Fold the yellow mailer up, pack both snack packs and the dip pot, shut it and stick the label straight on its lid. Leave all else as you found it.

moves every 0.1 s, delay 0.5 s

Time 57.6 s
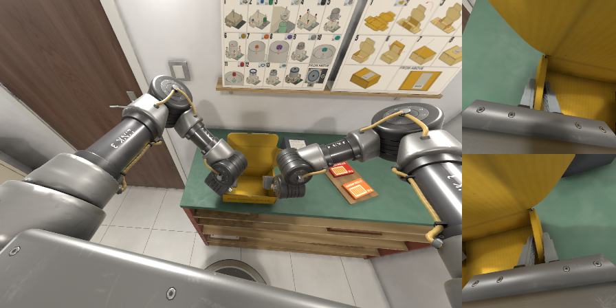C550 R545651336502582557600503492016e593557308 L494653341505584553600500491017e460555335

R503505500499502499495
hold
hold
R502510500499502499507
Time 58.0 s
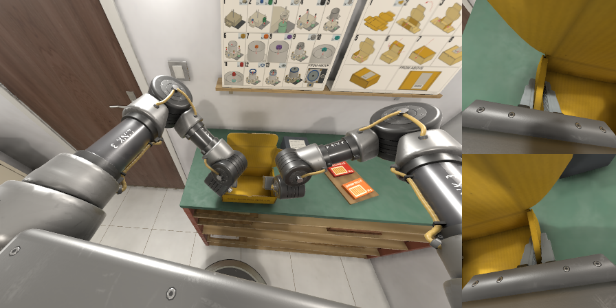C550 R546651336504582557600501492009e592557308 L494653340505584554600500491017e459555335

R502516500
R501522500
R500522500
R500519501
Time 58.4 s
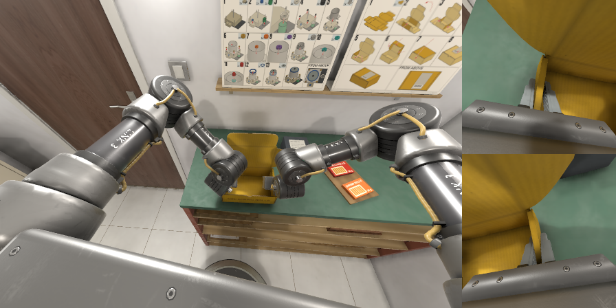C550 R546651336504582556600500492009e592557308 L494653341505584554600500491017e460555335

R500517502504502500510
R500516502505502500506
R500514503
R500508504507502499500
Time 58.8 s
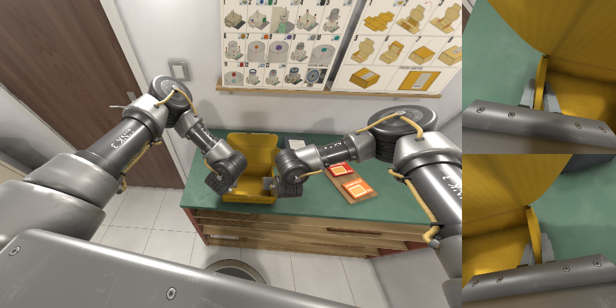C550 R546653336504584554600500492010e592559309 L494654341505584554600500491017e459555336

R500503504507502499500
R500502504
hold
hold
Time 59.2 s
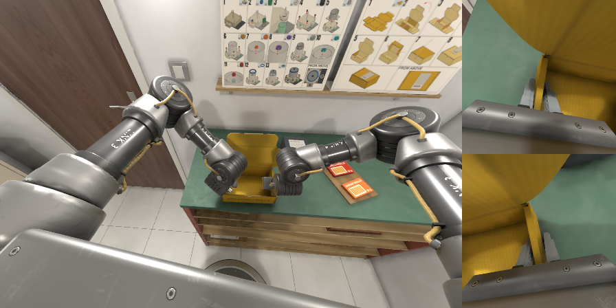C550 R545654336504586551600500492020e593559308 L494653341505584554600500491017e460555336

R499504502
hold
R499505502
hold
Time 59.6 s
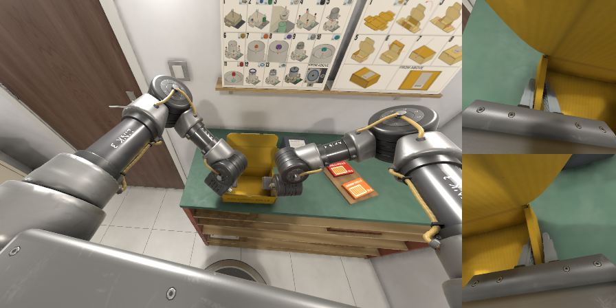C550 R545653336505585552600499492016e592559308 L494653340505584553600500491017e459555335

hold
R499494502 L500493499e507493498
R499481501 L500477498504500499500e512471496
R499466497502501500500 L499459493502500499500e511452494
R499456489500500500540e500462499 L495449485499499500503e505438491
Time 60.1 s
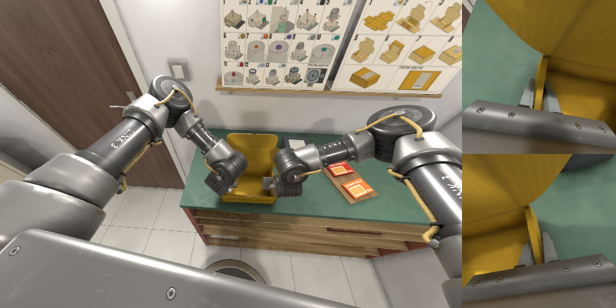C550 R546653336505584553600499492016e591559308 L494653341505584554600500491017e459555335

R497451481497499500540e502453496 L482450485497500501500e482441495
R496457477495498500540e500448494 L468461492496502501505e454457501
R497473483495499500540e501462494 L454476507497503500500e424477509
R497489493497500500540 L447487518498504500505
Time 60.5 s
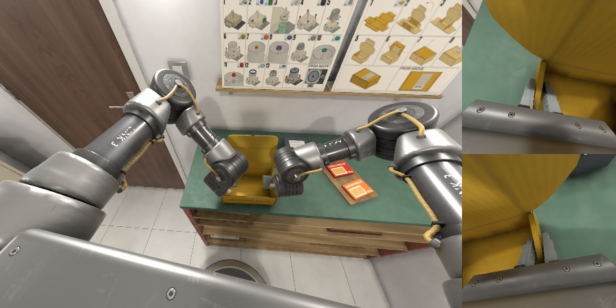C550 R545649336505584554600500491016e591556307 L494649339505583555600499491017e462550333

R498500498499500500527 L444494524499505500500e389511505
L446495525500505500505e381521495
L446494524500505500500e385526483
L449494521501505500500e399521473
